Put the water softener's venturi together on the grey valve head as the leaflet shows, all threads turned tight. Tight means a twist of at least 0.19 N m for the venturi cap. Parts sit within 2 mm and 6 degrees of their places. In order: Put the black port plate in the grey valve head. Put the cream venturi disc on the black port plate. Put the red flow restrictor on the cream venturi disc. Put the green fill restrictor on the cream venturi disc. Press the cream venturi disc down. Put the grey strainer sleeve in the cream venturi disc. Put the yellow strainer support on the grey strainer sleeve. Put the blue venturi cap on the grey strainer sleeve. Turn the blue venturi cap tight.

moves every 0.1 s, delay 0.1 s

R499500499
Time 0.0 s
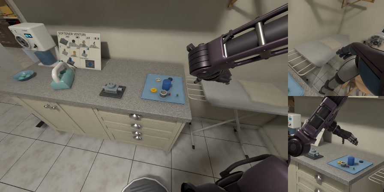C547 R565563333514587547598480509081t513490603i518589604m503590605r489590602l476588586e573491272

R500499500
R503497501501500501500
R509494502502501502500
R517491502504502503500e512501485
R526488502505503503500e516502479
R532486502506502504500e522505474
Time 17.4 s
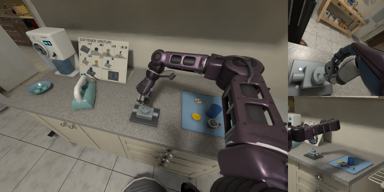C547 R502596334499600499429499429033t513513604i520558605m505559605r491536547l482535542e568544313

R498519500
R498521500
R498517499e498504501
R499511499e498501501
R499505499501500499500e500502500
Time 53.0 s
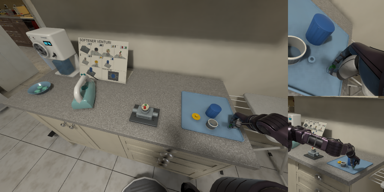C546 R612621316500600500535500594001t513529604i514549605m505537558r492534552l483533547e613561229

R447482511500487500500m500500497r500500498l500500498e502500516
R443484513500485500500
R441486513500483500500r500500498l500501498
R441487512499481500500m500500498r500500498
R441487512499479501500
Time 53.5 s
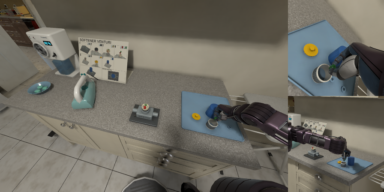C546 R585612321501600500510500600001t513529604i514549605m505537555r492534549l482533544e615558241

R441487512500478501500
R440486512500478500500m500501499r499501499l500501499
R440486511500478500500
R441487512500478501500
R442487512500478501500
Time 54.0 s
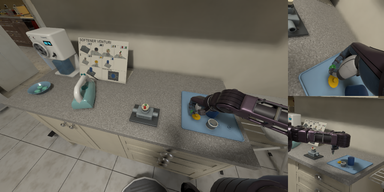C546 R554605327501600500471500596002t513529604i514549605m505538553r491535548l482535543e612554264

R441486512500479501500r500501499
R441486511500480500500e475484549
R442487511500481500500e471483548
R442486511501482500500e467482545
R443489510500484501500
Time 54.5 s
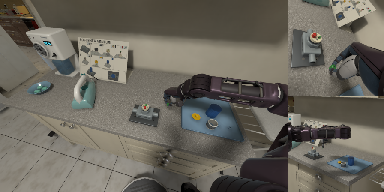C547 R524598333501600499438501578002t513529604i514549605m505538553r491536547l482535543e598547291

R447491510500487501500
R457499508500491501500
R470507505501494501500
R485512502
R495513499
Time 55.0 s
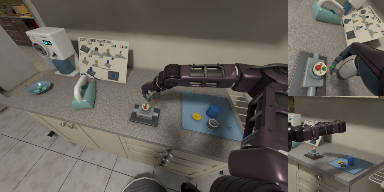C547 R502598338500600500425500566002t513529604i514549605m505538553r491536547l482535543e584545304

R499508498500500500500
hold
hold
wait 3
R500499499
hold
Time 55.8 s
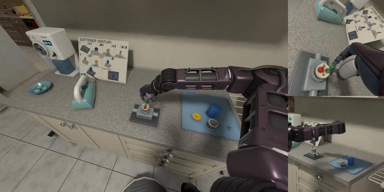C547 R502600337500600500425500566002t513529604i514549605m505538553r491536547l482535543e584546304

hold
hold
R500504499502500501500
R501508499504500502500
R501509499504500503500
R500507499
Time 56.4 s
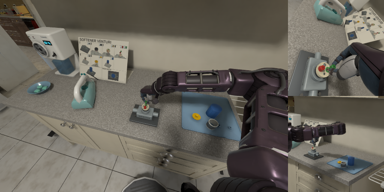C547 R503603338497600504425495566002t513529604i514549605m505538553r491536547l482535543e585548303

R499503499501500501500
hold
R499500499
hold
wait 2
R499501499
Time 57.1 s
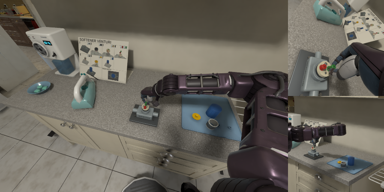C547 R503604338496600504425494566002t513529604i514549605m505538553r491536547l482535543e586549303

R499503499
R499505499
R499505500t503511497r500501500
R499504500
R499502499
